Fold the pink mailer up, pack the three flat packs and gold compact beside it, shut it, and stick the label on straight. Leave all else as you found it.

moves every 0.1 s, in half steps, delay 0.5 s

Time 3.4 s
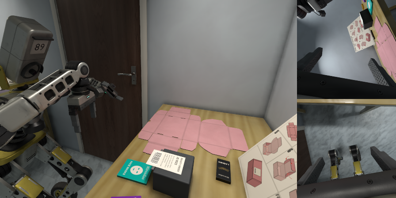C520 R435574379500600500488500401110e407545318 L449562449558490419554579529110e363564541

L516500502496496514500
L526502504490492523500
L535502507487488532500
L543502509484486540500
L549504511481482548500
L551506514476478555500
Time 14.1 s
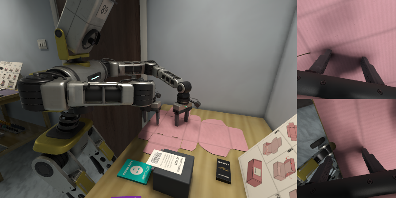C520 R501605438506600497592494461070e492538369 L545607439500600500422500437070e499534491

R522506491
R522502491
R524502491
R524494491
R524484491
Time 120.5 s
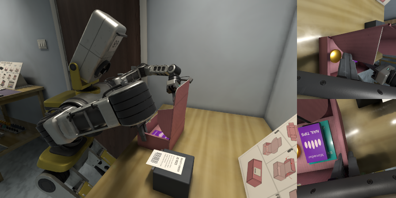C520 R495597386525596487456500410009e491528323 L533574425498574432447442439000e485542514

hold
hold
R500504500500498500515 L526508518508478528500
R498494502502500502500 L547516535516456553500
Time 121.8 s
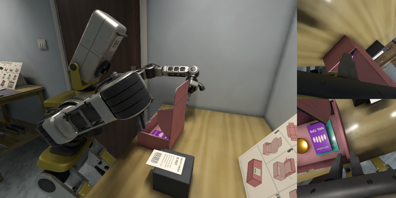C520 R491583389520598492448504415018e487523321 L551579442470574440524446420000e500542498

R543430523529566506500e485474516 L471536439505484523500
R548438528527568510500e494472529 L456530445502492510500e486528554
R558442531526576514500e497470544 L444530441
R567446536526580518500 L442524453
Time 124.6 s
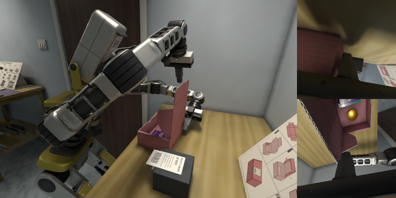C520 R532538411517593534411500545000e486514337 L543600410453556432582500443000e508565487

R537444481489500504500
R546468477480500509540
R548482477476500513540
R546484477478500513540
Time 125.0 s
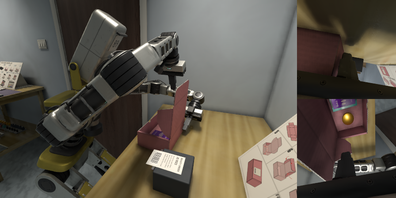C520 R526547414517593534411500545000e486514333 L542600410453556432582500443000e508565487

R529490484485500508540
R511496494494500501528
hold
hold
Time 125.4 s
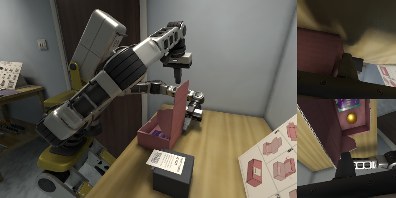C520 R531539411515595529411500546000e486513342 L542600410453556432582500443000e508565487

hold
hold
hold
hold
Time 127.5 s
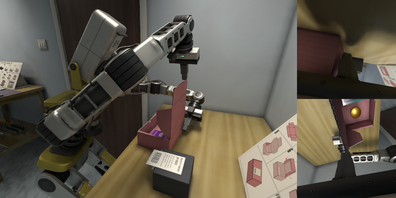C520 R538534408517592534411500545000e486513339 L543600410453556432582500443000e508565487

R500512500
R493514505
R483516507
R478524511
R478530511
R487530506
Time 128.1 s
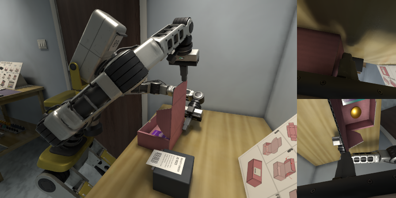C520 R537535409518592535411500545000e486514338 L542600411453556432582500443000e508565487

hold
hold
hold
hold
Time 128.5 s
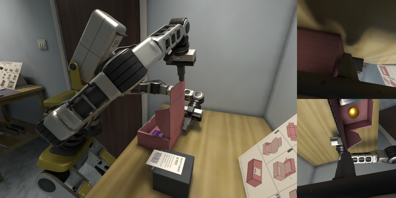C520 R535535410518592535411501545000e486513337 L542600411453556432582500443000e508565487

hold
hold
L504502499
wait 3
R507510495495500503540
R509494493495502503540
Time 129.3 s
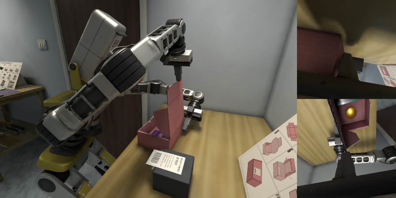C520 R532535411518592536411500545000e485513336 L542600411453556432582500443000e508565487

R511490494498502502532
R507486495
R507496497
R506506499498500500500 L500500500
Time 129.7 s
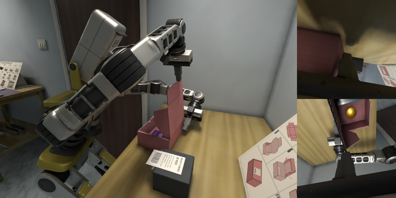C520 R532535411518592536411500545000e485513336 L542600410453556432582500443000e508565487

R504530499497500495500
R502552498495500491460e498506475
R505558497497500495460
R507548495500500500473
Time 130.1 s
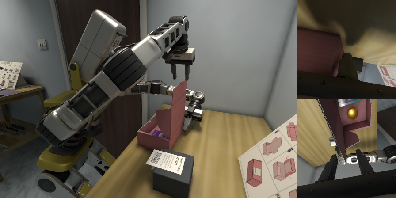C520 R534534410517592534411500546044e485513338 L543600410453556432582500443000e508565487

R505534497
R505532497498500502500
R502530498488500488500
R500530500478500470500
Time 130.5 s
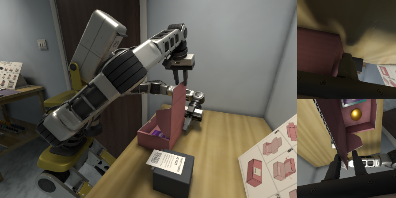C520 R535541410521593531411504546012e486513336 L543600410453556432582500443000e508565487

R496532501470502455500
R493532503467502449500
R493534503466502446500
R496534501466502446500
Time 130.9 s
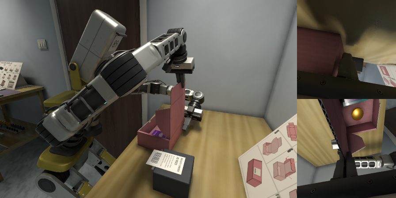C520 R535543409523592533411506546003e486515333 L542600410453556432582500443000e508565487

R496532501467502451500
R496530501469502453500
R496528501472502455500e470472562
R496526501474502460500
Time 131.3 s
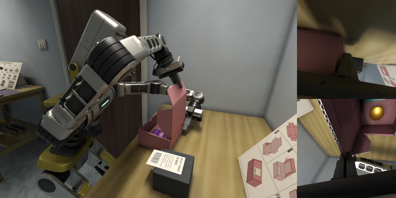C520 R534544410551584519419540542002e479507334 L542600410453556432582500443000e508566487

R496522501479504466500
R498518500484504475534
R502510498501502508500
R507496497520502541500
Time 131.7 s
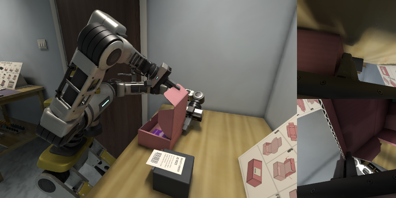C520 R532547411585553501449582527002e471499341 L542600410453556432582500443000e508566487

R509488495531502559500
R507486497531500561500
R504484499526500553500
R500482500522500542500
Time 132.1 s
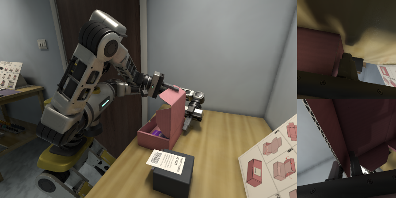C520 R531551411595532494469594515032e467496353 L543600410453556432582500443000e508565487

R489466506514500528500
R478448511509500518500
R476440513508500513500
R482446509508500515510
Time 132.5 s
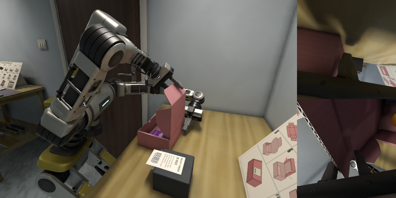C520 R533548411574567505435569533036e473500340 L543600410453556432582500443000e508565487

R500464500506502525500
R513482494505504533510
R522492489505506537500
R524496487505506537512
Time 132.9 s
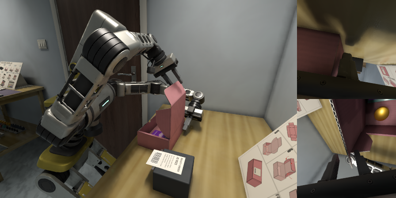C520 R530539412559580512423551539036e475503337 L543600410453556432582500443000e508565487

R528506486502504539500
R535516483500502540500
R537520483501502536500
R522514489501502522500
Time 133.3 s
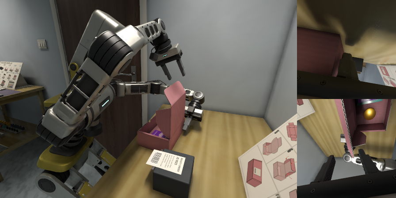C520 R530532412542589515416532543056e477504340 L543600410453556432582500443000e508565487

R507506495
hold
hold
hold
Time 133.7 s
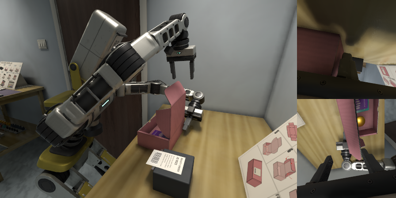C520 R537534409514598516411506545068e484510350 L543600410453556432582500443000e508565487

R500498500500500500500
L498500500
hold
hold
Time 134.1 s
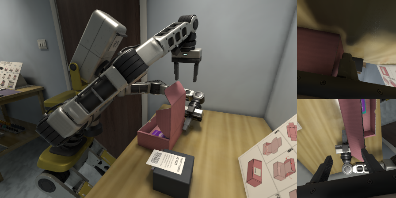C520 R539535408508598516411500546068e486513356 L543600410453556432582500443000e508565487

hold
R500510502500500500508
R497518504
R495522503
R491524503
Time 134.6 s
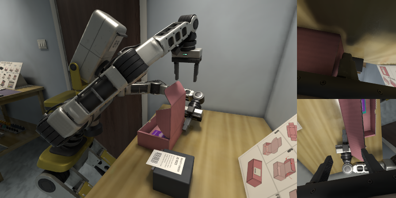C520 R539535407508598516411500546068e486513356 L542600410453556432582500443000e508565487

R478528511
R465536517
R462544521e496496471
R469548518
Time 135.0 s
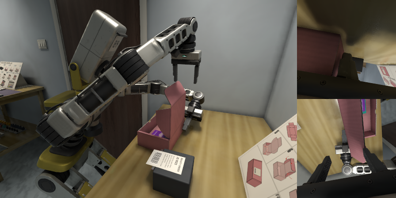C520 R538537408508598516411500546076e487514355 L542600410453556432582500443000e508565487

R478550511
R489554506
R498552500
R504548499
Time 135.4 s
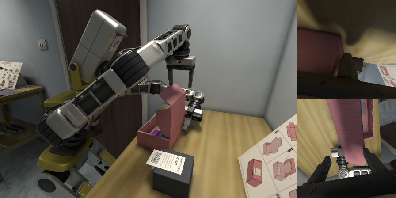C520 R532544411508598516411500546076e487514349 L542600410453556432582500443000e508565487

R509538495
R509528495
R507516497
hold
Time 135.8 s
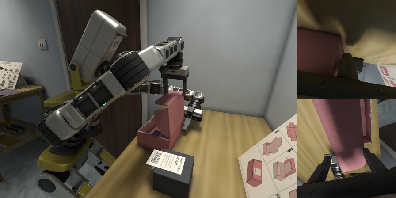C520 R528554413508598516411500546076e488515344 L542600410453556432582500443000e508565487

hold
hold
R493500503498498500482 L500500502
R485498508498498500468 L500500502500498500500
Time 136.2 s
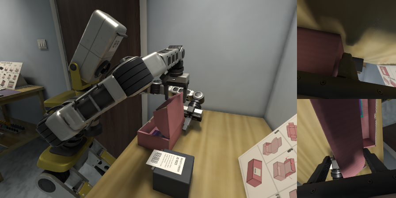C520 R530561412508598516411500546076e490518342 L542600410453556432582500443000e508565487

R480494511 L500500502
R480492511500500498489 L498500502
R485494508
R489496504
hold
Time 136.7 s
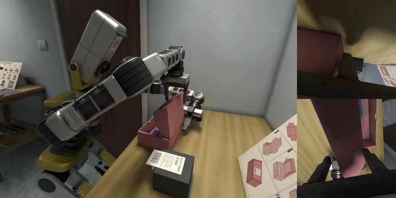C520 R529561412507598516411500546075e490518342 L542600410453556432582500443000e508565487

hold
hold
R487510508500498500500 L495500503500498500500
R474522514500496500500 L489500508
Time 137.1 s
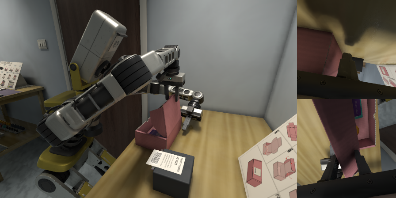C520 R526560414508598515411500545037e489517342 L542600411453556431583500444000e507565488

R465534519497498495500 L484500510500498500500
R463542519496500489504 L487502508500498500500
R463548519491500482500 L491500505
R465550517487500476500 L498500502
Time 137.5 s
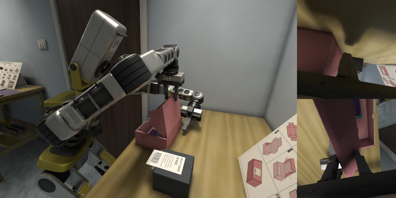C520 R525560415508598515411500545037e489516342 L542600411453556431583500444000e507565488

R469550516486500472500
R476542513486500474500e476470539
R487526506490500484500
R496512501
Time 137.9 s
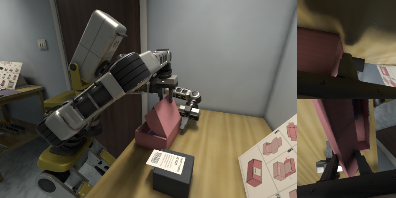C520 R518565418512598514410505544043e488515342 L539600412455556431584500445000e505566492

R500504500500500500500
hold
R500504500500500498500
R493516503495500491500
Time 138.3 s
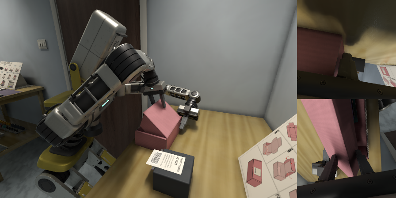C520 R511574421531595505413526542043e484510349 L539600413455556431584500445000e505566493

R487530506491500482500
R485536508491500482500
R487532506494500489513
R482518509503500507500 L500500500
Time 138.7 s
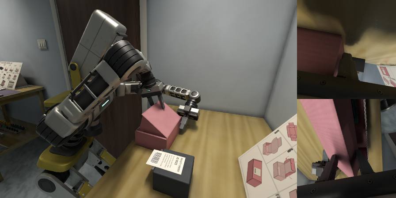C520 R511575422534594503414530542043e483509350 L539600413455556431584500445000e505566493

R478504511513500524518
R480502511517500533500
R482508509517500535500
R482520509517500533500
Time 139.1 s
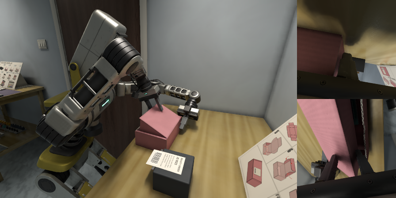C520 R509580423544590498418541540043e480507356 L539600413455556431584500445000e505566492

R485526508516500531500
R489526504511500524500
R493520503508500515500
R498516502505500509500
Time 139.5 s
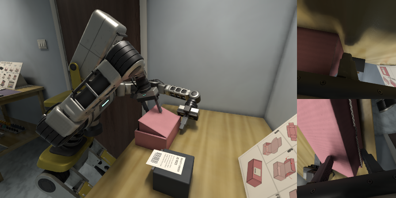C520 R505582425532595504414528542066e483510354 L539600413455556431584500445000e505566493

R500512502
R500506500
hold
hold
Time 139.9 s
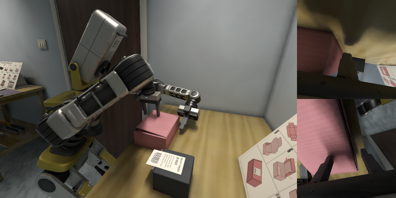C520 R502587426511598514410504544066e490517348 L539600413455556431584500445000e505566493

R498464498 L529478533
R499430496 L553454567499502496500
R500442498 L546440582502516476500
L525440579505534454500e499446506
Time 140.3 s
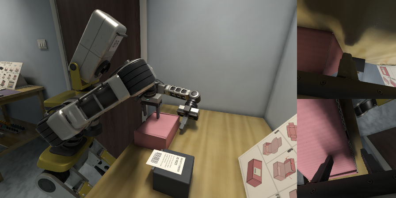C520 R501589426508598516410500544066e491519348 L539600413455556431584500445000e505566493

R500498500 L505440572508546436500e486440526
L488444565509552429500e471446544
L483448562509556425500e459456555
L485452558509552429500
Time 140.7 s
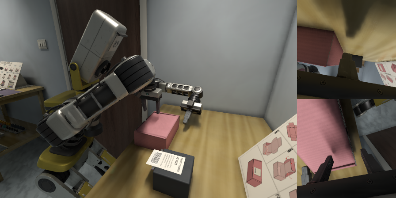C520 R501580426508598516410500544066e490517346 L546594422455557431583497444000e506564492

L490466537505534456500
L496488514502512484500
hold
hold
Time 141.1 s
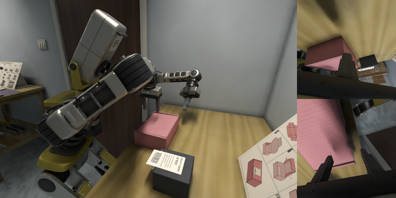C520 R501579426508598516410500544066e489516346 L546582437468580449551469420000e502552497

L500500500500500502500 B499500500
B492500500
B479500500
B463500500
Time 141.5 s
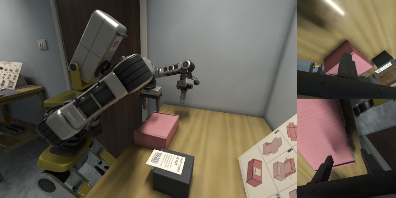C520 R501579426508598516410500544066e489517346 L544576443482588457523462411000e496548505

L496498499 B451500500
B444500500
B442500500
B444500500
B451500500
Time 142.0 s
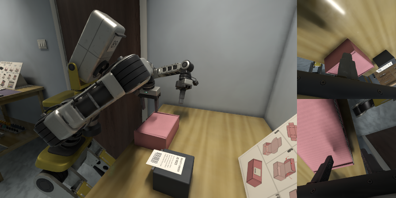C520 R498579426507598516410500544066e485517346 L541577444481588457524462411000e493548505

B462500500
B476500500
hold
hold
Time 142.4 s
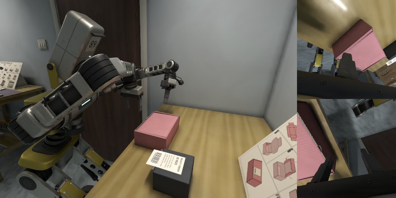C520 R475579428508598516410500544066e463517349 L518576446481588457524462411000e470548507

R505500491498500498496 L504502499500506498514 B500500500
R520498448491500482500 L515498494498532486507
R537494404483498465496 L528494490496560473500
R548494380480498457500 L537498485497574467506
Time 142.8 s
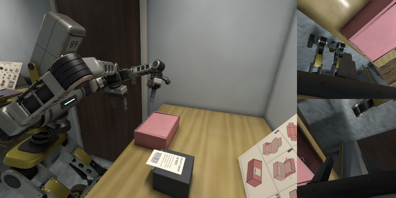C520 R457579430508598516410500544066e445516350 L500576448481588457524462411000e453548509

R549494376478498456495 L537498485497576465511
R547492378476498456500 L536496487497576465500e520490459
R547492378476498456496 L536496487497576465505e518486460
R549492378478498456500e451486434 L536496487497576465500e516490464
